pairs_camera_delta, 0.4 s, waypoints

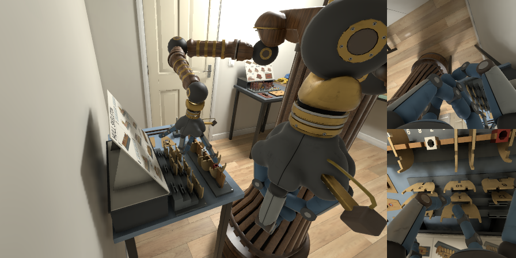R -36 96 854, -18 84 52, -45 40 -80, 11, tips 0 -16 179, 146 0 157, 0 15 179, -141 0 162. L 150 154 328, -3 87 49, -73 31 -61, 3, tips 0 16 165, -25 0 113, -1 -7 177, 15 0 151. Base. Camera 645, 4 -87 -49

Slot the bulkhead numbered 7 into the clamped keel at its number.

R: position x=-34 y=-10 z=-3 rotation rx=-1.0 ry=+15.8 rz=+7.5 grip=-1 thumb thumb_x=+0 thumb_y=+0 thumb_z=+0 index index_x=-1 index_y=+0 index_z=+1 middle middle_x=+0 middle_y=+0 middle_z=+0 ring ring_x=-4 ring_y=+0 ring_z=-4 | L: position x=+0 y=+0 z=+0 rotation rx=+0.0 ry=+0.0 rz=+0.0 grip=+1 thumb thumb_x=+0 thumb_y=+1 thumb_z=+1 index index_x=-1 index_y=+0 index_z=+0 middle middle_x=+0 middle_y=-1 middle_z=-1 ring ring_x=+2 ring_y=+0 ring_z=-2 | base forward=+0 left=+0 turn_left=+0.0
